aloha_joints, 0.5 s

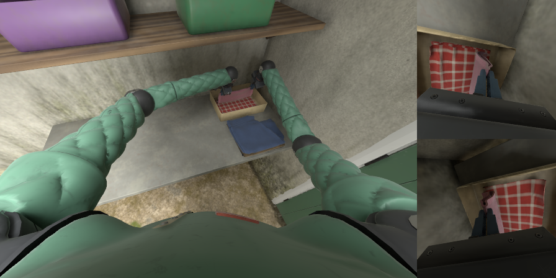R joints 44 23 -25 71 36 -78 -92, 1027 -319 944, 43 13 -90, -86 -26 -45, 5. L joints 69 9 -82 69 42 -80 -11, 961 -99 945, 42 12 -90, 86 26 44, 5. Torso joints 824. Base. Head 0 55. Camera 140 -3 1571, 56 0 -83, 0 -100 0
[1.200, 0.152, -1.425, 1.202, 0.741, -1.405, -0.194, 0.04, 0.776, 0.409, -0.440, 1.233, 0.628, -1.369, -1.612, 0.05, 0.824, 0.000, 0.000, 0.000, 0.000, 0.960]

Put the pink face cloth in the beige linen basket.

[1.167, 0.150, -1.418, 1.216, 0.764, -1.417, -0.188, 0.00, 0.740, 0.420, -0.436, 1.256, 0.624, -1.408, -1.611, 0.04, 0.823, 0.000, 0.000, 0.000, 0.003, 0.959]
